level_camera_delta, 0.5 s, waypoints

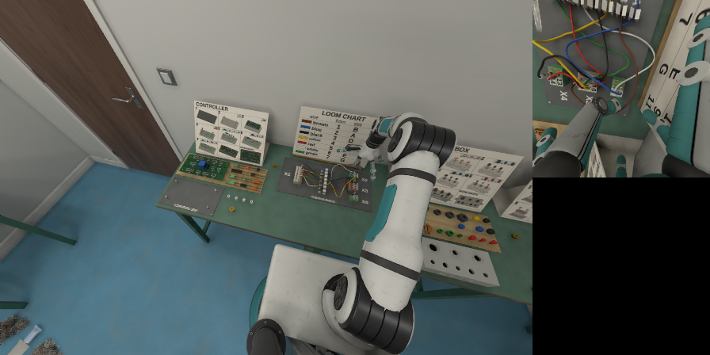R 479 795 606, 0 100 0, 83 0 55, 95, tips 0 -8 147, 117 -38 125, 26 36 147, -67 92 131, -110 -35 131. Base. Camera 1760, 0 83 55, 100 0 0

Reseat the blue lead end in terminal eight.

R504524503500500500501t500500500i500500500m500500500r499502498l499500499 B500500500
